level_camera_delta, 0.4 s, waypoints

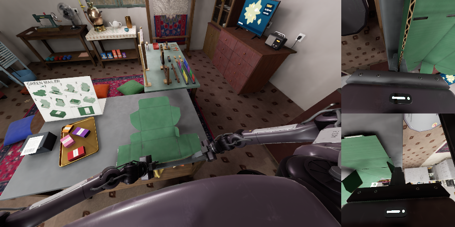R 146 697 225, -73 67 -14, 18 -1 -98, 0. L -79 708 188, 43 81 40, -18 -36 92, 3. Base. Head -15 52. Camera 1522, 1 78 62, 100 -1 0

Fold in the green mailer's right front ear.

R451482537500500500500 L501500499499500499497 B500500500
